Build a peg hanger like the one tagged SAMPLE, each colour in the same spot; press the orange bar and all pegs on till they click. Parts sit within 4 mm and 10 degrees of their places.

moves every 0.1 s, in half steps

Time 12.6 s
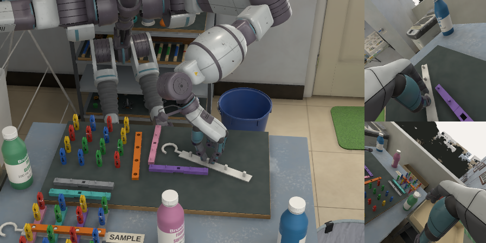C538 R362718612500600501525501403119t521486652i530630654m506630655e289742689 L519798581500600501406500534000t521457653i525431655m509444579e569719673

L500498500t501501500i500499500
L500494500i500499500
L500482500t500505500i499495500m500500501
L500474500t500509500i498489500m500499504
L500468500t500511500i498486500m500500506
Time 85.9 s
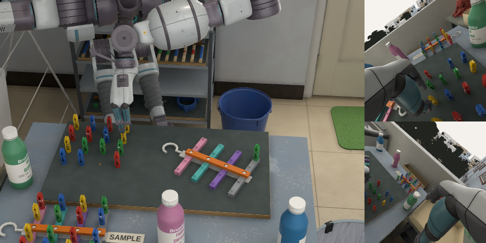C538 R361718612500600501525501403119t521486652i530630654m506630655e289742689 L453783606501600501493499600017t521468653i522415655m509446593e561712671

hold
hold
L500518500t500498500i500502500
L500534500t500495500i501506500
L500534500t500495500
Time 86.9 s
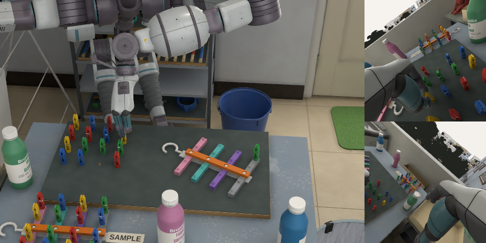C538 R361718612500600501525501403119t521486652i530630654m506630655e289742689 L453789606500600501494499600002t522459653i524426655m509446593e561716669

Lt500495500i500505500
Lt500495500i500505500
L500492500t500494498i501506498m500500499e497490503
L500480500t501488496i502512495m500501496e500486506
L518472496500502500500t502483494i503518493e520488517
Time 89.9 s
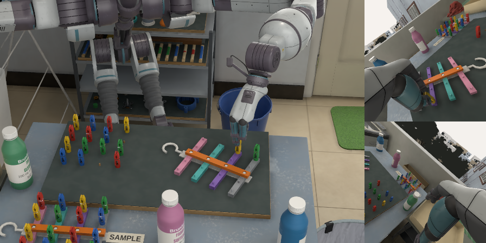C538 R362718612500600501525501403119t521486652i530630654m506630655e289742689 L541786589497600497535504594000t521456653i524430655m509444579e608738715

L500504500
hold
hold
L501506499t504479493i504521492
L503510500t505468486i506531485
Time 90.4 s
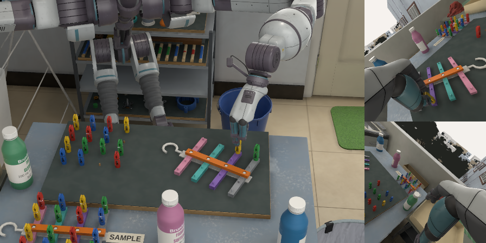C538 R361718612500600500525501403119t521486652i530630654m506630655e289742689 L541786589497600497535504594000t522456653i525430655m509444579e608738715

L504520499t506465484i507534482
L504530499t505464484i506535482
L504530499t506465485i507536482
L504526499t505465484
L501510499e497492497
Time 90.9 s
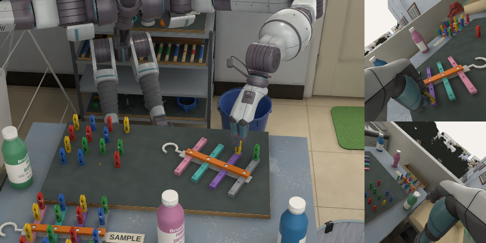C538 R361718612500600500525500403119t521486652i530630654m506630655e289742689 L541787590497600496535505594000t521455652i524430655m509444579e608739716

L499494499
L499490499
hold
hold
hold
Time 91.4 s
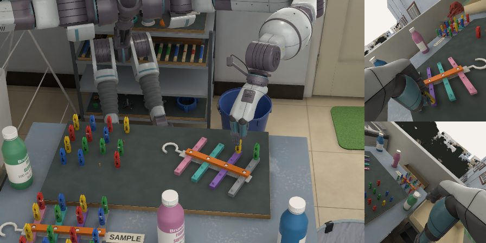C538 R361718612500600501525501403119t521486652i530630654m506630655e289741689 L541785589497600497535504594000t521455653i524430655m509444579e608737715

hold
hold
L500502500t503476491i504524490
L500504500t501494498i501506498
L500504500t500501500i500499500
hold
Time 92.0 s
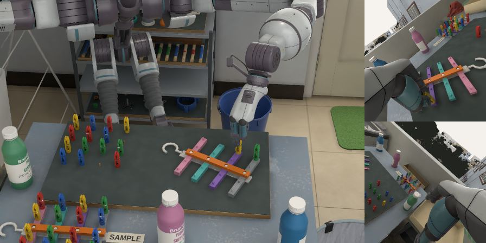C538 R362718612500600501525501403119t521486652i530630654m506630655e289741689 L541786589497600497535504594001t520457653i524428655m509444579e608737715

L500498500i500499500
L500494500t501500500
L500484500t501503500i500497500
L494476500t501507499i499492499m500502504
L465478498500496500500t501511499i499489499m500501504
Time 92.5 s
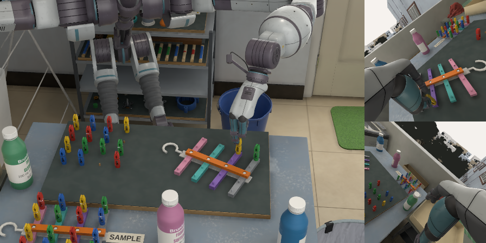C538 R362718612500600501525501403119t521486652i530630654m506630655e289741689 L540783589497600497534504594007t521462653i524423655m509445581e608736715

L431486495501492499500t500509500m500501509e479474467
L401492490501490499500t500505501i499495500m500499506e468466450
L384494490501490499500m500500504e461470440
L377496491501488499500m500500503e453470431
L380498491501488499500m500500503e446466430
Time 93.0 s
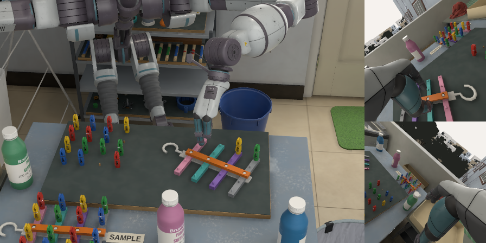C538 R361718612500600501525501403119t521486652i530630654m506630655e289741689 L512781587498600498524502597017t521469653i523416654m509446589e599729702

L380498491500488500500e440466430
L379498490500488500500m499500503e437472430
L379500490501488499500e429472427
L378500492501488499500e421472427
L378500492501488499500m500500501e415472429
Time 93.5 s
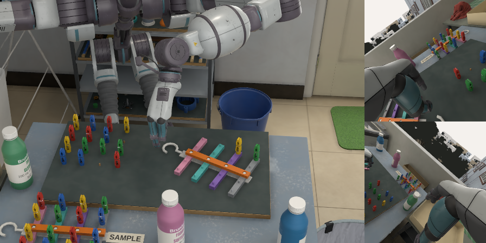C538 R362718612500600501525501403119t521486652i530630654m506630655e289742689 L479780585499600499513501599017t521469653i523416654m508446592e580721682

L379500490500488500500e409474432
L379502490500488500500e403478435
L380502491500488500500e398482438
L380502491500488500500e395484443
L380504491499488499500e392486449
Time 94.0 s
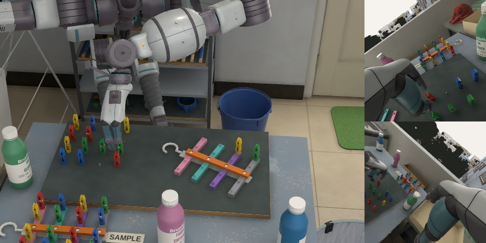C538 R362718612500600501525501403119t521486652i530630654m506630655e289742689 L446781583499600500501500600017t521469653i523416654m508446593e553715665

L387506493500490497500e390492453
L397506491501490499500e399496462
L419508494500492500500e421500473
L443510496499494501500e444502482
L473504498
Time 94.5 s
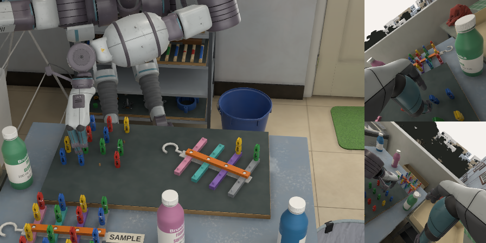C538 R361718612500600501525501403119t521486652i530630654m506630655e289742689 L423783582500600501493499600017t521469653i523416654m508446593e528714656

hold
hold
hold
L500520500t500498500
L499536499t500495500i500503500
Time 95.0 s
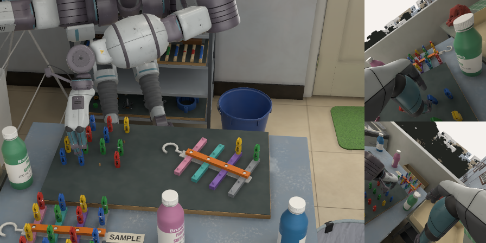C538 R361718612500600500525501403119t521486652i530630654m506630655e289742689 L423786582500600501493499600016t521468653i523416654m508446593e528715655

L500534500t500495500
L500522500t500495500i500504500
Lt500496500i500504500
L500504500t500496500
Lt500496500i500504500
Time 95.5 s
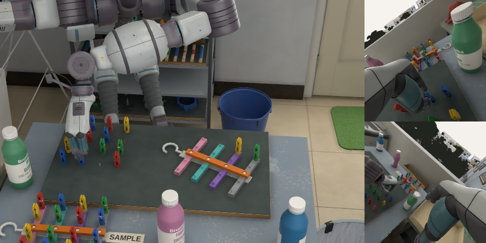C538 R362718612500600501525501403119t521486652i530630654m506630655e289742689 L423790582500600501493499600007t521461653i523421655m508446593e528718654

Lt500496500i500504500
Lt500496500i500504500
Lt500496500i500504500
Lt500496500i501504500
Lt500495500i501504500
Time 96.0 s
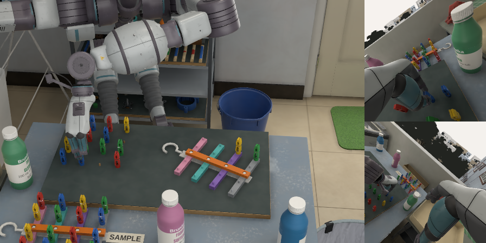C538 R362718612500600501525501403119t521486652i530630654m506630655e289742689 L423790582500600501493499600000t521456654i524426655m508446593e528718654

L500498500t500497499i500503499
L500486500t501491497i501509497m500500497
L507474502t501485494i502515494m500501496e504482507
L537470506499504499500t502483494i503516494e535476519
L571474512499508499500t502483494i503516494m500500496e572486528
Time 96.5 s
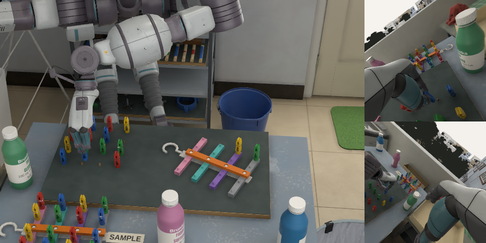C538 R361718612500600501525501403119t521486652i530630654m506630655e289741689 L428785582501600500495500600000t521454653i524427654m508446589e531714656

L602480516500510500500m500500496e604498538
L617486517500512503500m500500496e617502549
L623492520500514503500m500500496e618506556
L621494522500514500500e615512561
L620494520500514500500m500500496e609520564
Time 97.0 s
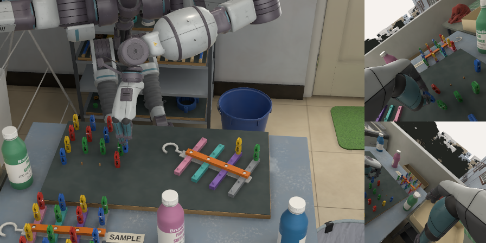C538 R362718612500600501525501403119t521486652i530630654m506630655e289742689 L460782587500600498507502600000t522454653i525427654m508446583e561715669

L620498520500514500500e602522568
L621500519500512500500m500499497e596520574
L621502519501512501500e592524578
L620500520501514501500e586528581
L621500519500514500500m500499498e581530583
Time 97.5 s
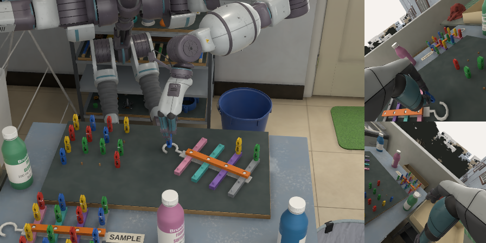C538 R362718612500600501525501403119t521486652i530630654m506630655e289742689 L493782592499600498520502598000t522454653i525427654m508445580e588722690

L620502520500512500500e574530585
L620502520499512501500e565530584
L613504519500512500500e557532579
L603506517500512500500e544528569
L579508513500510500500
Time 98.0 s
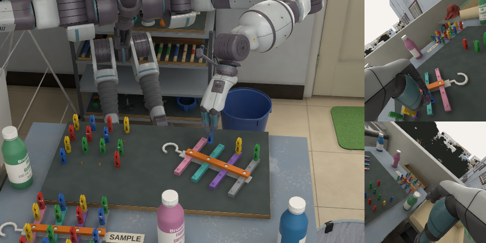C538 R362718612500600501525501403119t521486652i530630654m506630655e289742689 L523783597498600497532504595000t522454653i525427654m508444578e605730711

L556508509500506500500
L528504503
L508500500
hold
hold
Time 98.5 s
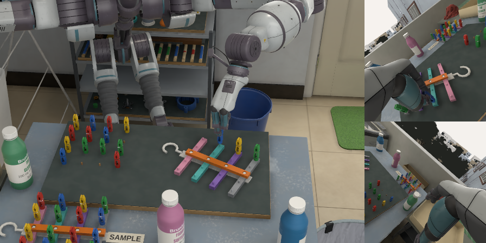C538 R361718612500600501525501403119t521486652i530630654m506630655e289742689 L528783598498600497533504594000t522454653i525427654m508444578e608733716

L501504499
L503508497
L501516499
L500522500
L500516500
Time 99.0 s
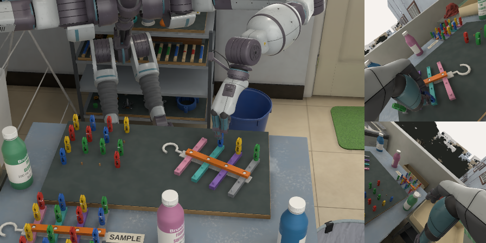C538 R362718612500600501525501403119t521486652i530630654m506630655e289742689 L529787598498600497533504594000t522454653i525427654m508444578e608734716

hold
hold
L500506500t504480493i503519493m500500501
L501512499t505469487i505530487
L504522499t506466484i506533484
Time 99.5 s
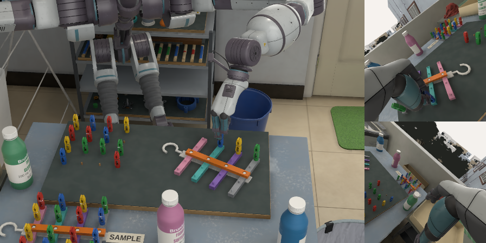C538 R361718612500600500525500403119t521486652i530630654m506630655e289742689 L529787598498600496533504594000t522453653i525428654m508444579e608735716

L507530499
L506530497
L504528499t504467485i506534484
L501510499e497494497
L500494500e496484499
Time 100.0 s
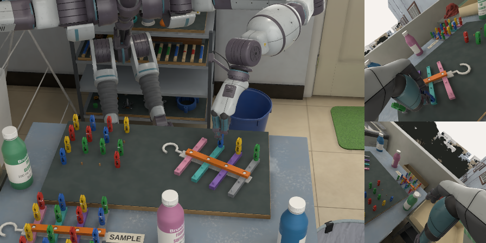C538 R361718612500600500525500403119t521486652i530630654m506630655e289742689 L529787598498600496533504594000t521453652i525428654m508444579e608735716

L499490499e496492496
Le499496499
hold
hold
hold
hold
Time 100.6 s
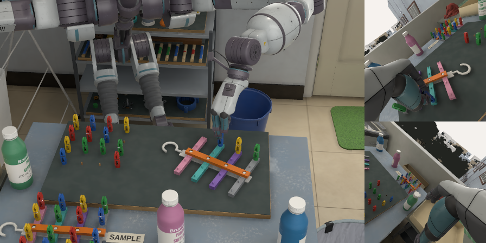C538 R361718612500600501525501403119t521486652i530630654m506630655e289742689 L529786598498600497533504594000t521453652i525428654m508444579e608734716

L500502500t503475490i504524490
L500506500t501493498i501507498
Lt500501500i499500500
Li499499500
L500498500i499499500
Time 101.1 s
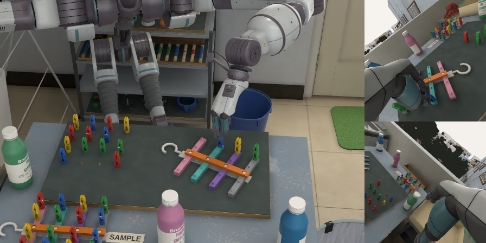C538 R362718612500600501525501403119t521486652i530630654m506630655e289742689 L529787598498600497533504594000t522456653i525426655m508444579e608734716

L500494500t500500499
L500484500t500502499i499497499
L496474499t499509500i498492500m500500502
L472466494501496499500t500515500i498487499m500501508
L442466486501492499500t500511501i498492500m500500506
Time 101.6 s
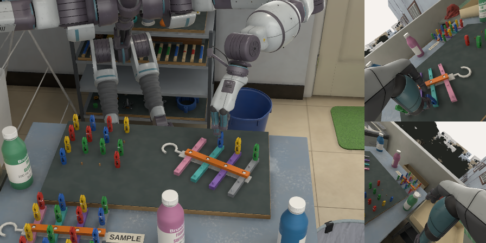C538 R362718612500600501525501403119t521486652i530630654m506630655e289742689 L527782597498600497532503595011t521463653i523418654m508445582e607732714

L407478476501488499500t500505500i499497500m500500506e457460436
L384494470501484499500t500500501i500501501m500499504e443458418
L375500468501482499500m500500503e431460408
L375502468501482499500m500500503e421462407
L376502470501482499500e415466410
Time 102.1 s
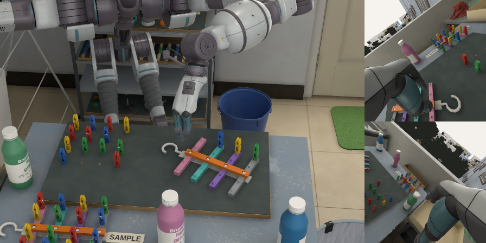C538 R361718612500600501525501403119t521486652i530630654m506630655e289742689 L497779590499600499518501598018t521468654i523415655m509445589e590721693

L376502470500482500500m500500502e411472414
L376502470500482500500m500500502e401474415
L379506470501482499500e394476419
L383508471501482499500m500501502e392482426
L394510474500484500500e401490438
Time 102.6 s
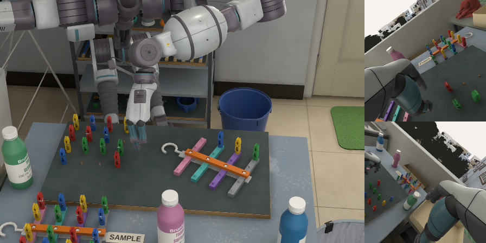C538 R361718612500600501525501403119t521486652i530630654m506630655e289742689 L464780582500600501500499600017t521468654i523415655m509445592e562715670

L420514480500488500500e423496455
L446516485499492499500e447500471
L475512494
L492504500
L500498500499500501500
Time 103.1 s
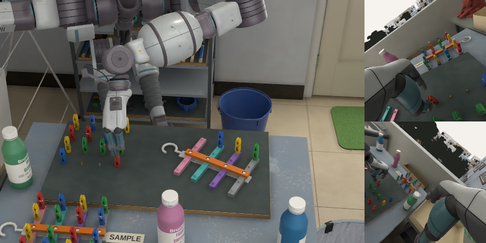C538 R361718611500600501525501403119t521486652i530630654m506630655e289742689 L451783579501600501494499600017t521468654i523415655m509446593e549715663

hold
L500504500t500497500i500503500
L500518500t500494500i500506500
L501532499i500506500
L503532500t500494500i500506500
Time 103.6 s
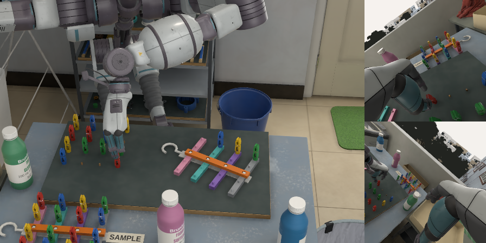C538 R361718612500600501525501403119t521486652i530630654m506630655e289742689 L450787579500600501494499600010t521463654i523420655m509446593e550717662

L501522501t500495500i501506500
L500512500t500495500i501506500
L500504500t500495500i501506500
Lt500495500i501506500
Lt500497500
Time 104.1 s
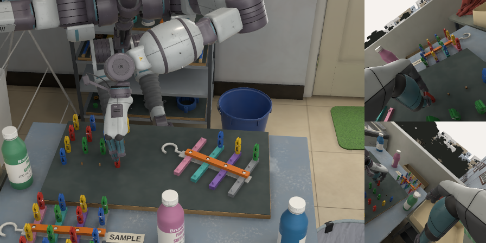C538 R361718612500600501525501403119t521486652i530630654m506630655e289742689 L451790579500600501494499600000t521457654i524427656m509446593e550718662

L500498500t501493498i501507498m500500499
L500488500t501486495i502513495m500500496e497488503
L504474501t502481493i503518493e503482509
L528468512500504500500m500500496e529484522
L558472525499510501500t502482494i503519493m500500496e562492538
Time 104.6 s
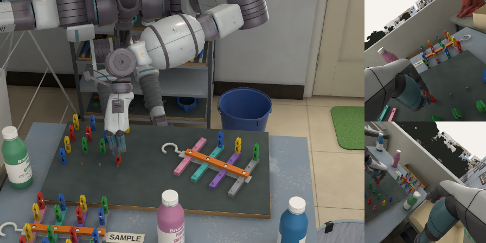C538 R361718612500600501525501403119t521486652i530630654m506630655e289742689 L453785580501600501495499600000t521455653i525429655m509446589e552716664

L583476534499514501500m500500496e585496554
L594486540499516501500m500500496e598506564
L598492541499516501500e598512569
L598496541500518500500m500500496e596520574
L598498541500518500500e592524578
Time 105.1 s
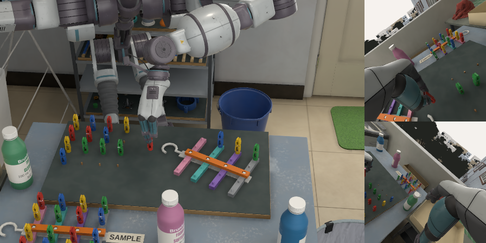C538 R362718612500600501525501403119t521486652i530630654m506630655e289742689 L478782590500600498510502600000t521455653i524429655m509445583e578718681

L598498541500516500500m500500496e585520582
L601500541500516500500e581524586
L600502540500518500500m500499498e576532587
L593504538500516500500e567534583
L584506535499514501500e554526579
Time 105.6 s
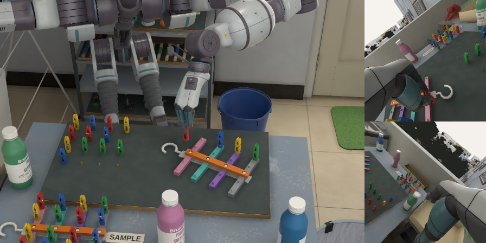C538 R362718612500600501525500403119t521486652i530630654m506630655e289742689 L504782601499600497525503597000t521455653i524429655m509445579e599725704

L566508528500510500500
L545508521500508500500
L522506509
hold
L499500499503500500500
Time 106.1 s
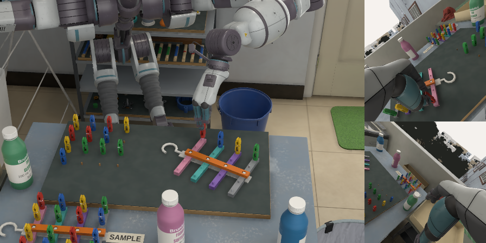C538 R362718612500600501525501403119t521486652i530630654m506630655e289742689 L515783605499600496532505595000t521455653i524429655m509445579e606729714

L499500499
hold
hold
hold
L500502500499502501500
L500506500500504503500
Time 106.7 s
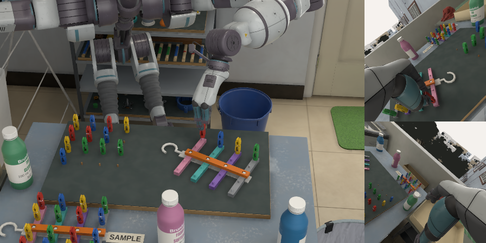C538 R361718612500600501525501403119t521486652i530630654m506630655e289742689 L515783605498600496532504595000t521455653i524429655m509445579e606729714

L501516501
L501520501
L500514500
hold
L500504500
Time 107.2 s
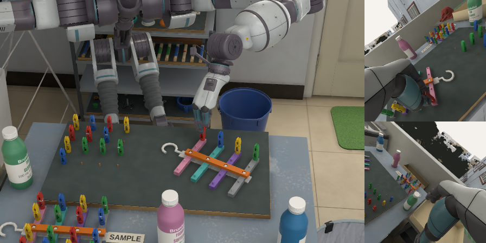C538 R362718612500600501525501403119t521486652i530630654m506630655e289742689 L515786605497600497533504594000t521455653i524429655m509445579e606731714

hold
Lt504478492i504522491
L501506499t505467486i506533484m500500501
L501512499t506464484i507536482
L504520499
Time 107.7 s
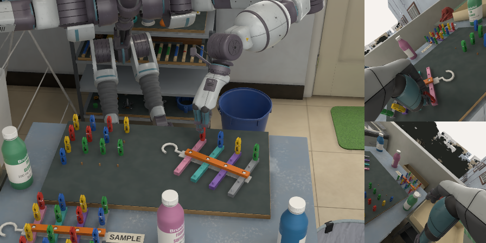C538 R361718612500600500525500403119t521486652i530630654m506630655e289742689 L515787605497600496533504594000t521454653i525429655m509445579e606732714

L504530499m500500499
L504532499
L504528499t505465484i507536482e501500501
L503510497
L499494499
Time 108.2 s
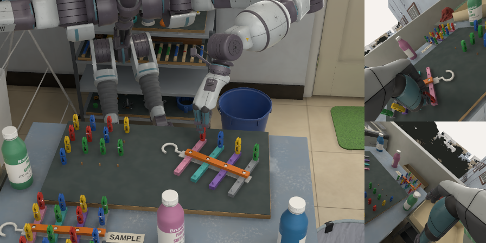C538 R361718612500600500525500403119t521486652i530630654m506630655e289742689 L515787605497600496533504594000t521454653i525429655m509445579e606731715

L500492500
L499492501
hold
hold
hold
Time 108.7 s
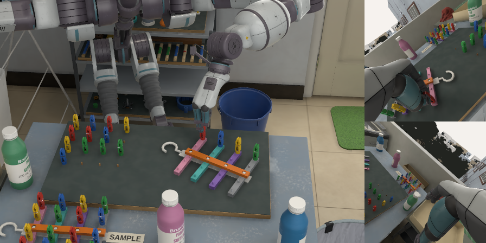C538 R361718612500600500525501403119t521486652i530630654m506630655e289742689 L515786605497600497533504594000t520454653i525429655m509445578e606731714

hold
L500502500t503478492i504523491
L500506500t500496499i500504499
Lt500501500i499500500
Li498500500
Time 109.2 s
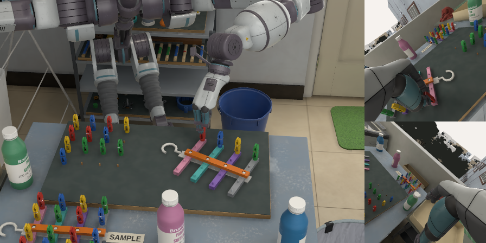C538 R362718612500600501525501403119t521486652i530630654m506630655e289742689 L515786605497600497533504594000t520457653i524428656m509445578e606731714

L500498500t500500499i500500499
L500494500t500500499i500499499
L500484500t500503499i500496499
L494476500t501507500i499492499m500500502
L467478501500494500500t501511501i498490500m500501509
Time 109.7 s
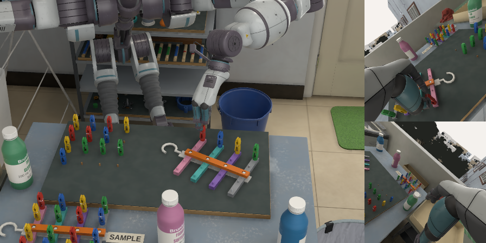C538 R362718612500600501525501403119t521486652i530630654m506630655e289742689 L514783605497600497532504595008t521462653i524422654m509445580e606730714

L435484502500490500500i498492500m500500507e471466461
L404490501501486499500m500501506
L387494501503484497500t500501500m500500503
L383498502503482497500e432458415
L383498502501482499500m500500503e426456418
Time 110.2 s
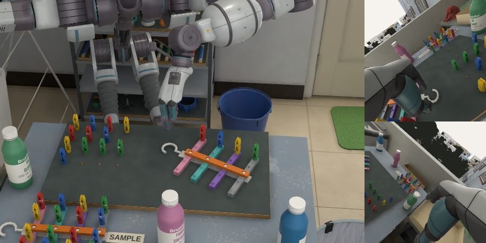C538 R361718611500600501525501403119t521486652i530630654m506630655e289742689 L487781606499600498518502598017t521468653i523416655m509446588e593720697

L383498502501482499500m500500503e416460417
L384500504501482499500e409466418
L383502502501484499500m500500503e402466422
L384504501501484499500e395468426
L391506503501484499500e398474435
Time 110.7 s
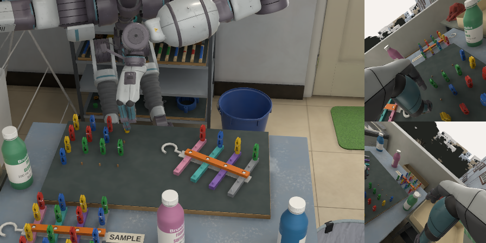C538 R361718612500600501525501403119t521486652i530630654m506630655e289742689 L455781607500600500502500600017t521468653i523416655m509446592e567711676

L402506503501486499500e402480445
L422508503500488500500e420488458
L446508502500492500500e444496471
L473506501500496500500e472498485
hold
